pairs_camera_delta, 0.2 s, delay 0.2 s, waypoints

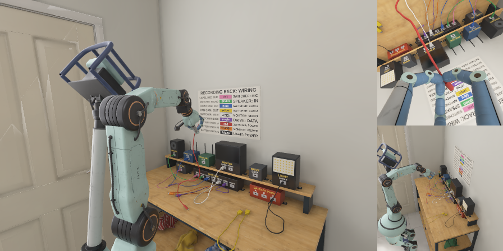R 50 25 1035, 37 59 71, -12 -73 67, 1, tips 0 -3 133, 11 7 133, -9 5 132. Base. Camera 628, -5 -99 -15

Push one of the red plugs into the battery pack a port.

position x=+61 y=+76 z=+11 rotation rx=-6.8 ry=+4.0 rz=+5.0 grip=-1 thumb thumb_x=+0 thumb_y=+5 thumb_z=-3 index index_x=-6 index_y=-5 index_z=-4 middle middle_x=+4 middle_y=-2 middle_z=-3 | base forward=+0 left=-1 turn_left=+0.0
